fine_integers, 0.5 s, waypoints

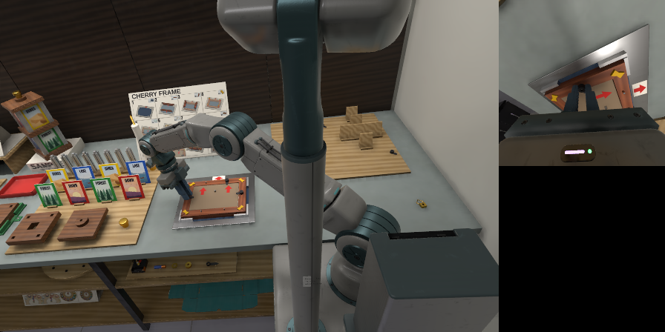R 390 516 47, -10 -27 -96, 94 -35 0, 12. Base. Camera -361 178 768, 77 10 -63, 3 -99 -13
38977,51581,4668,24298,16861,-3606,1238,0,0,0

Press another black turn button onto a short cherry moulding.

38977,51581,4468,24309,16869,-3588,2838,0,5,1
